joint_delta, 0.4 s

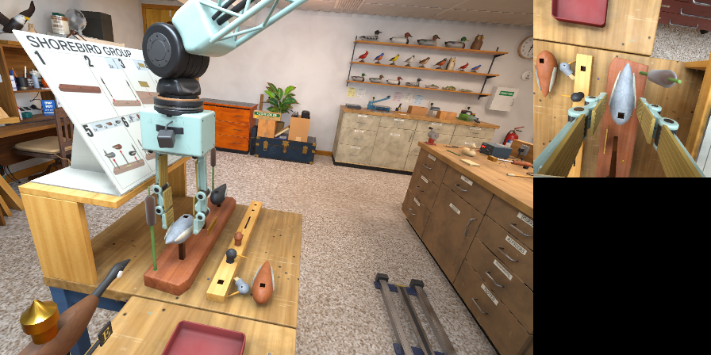R joints 15 63 57 0 60 -106, 1024 -262 933, 0 0 -100, 100 2 0, 58. Torso joints 186. Camera 780 215 1254, 12 -92 -37, -98 -17 9

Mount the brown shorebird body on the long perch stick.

R504449575500476496500
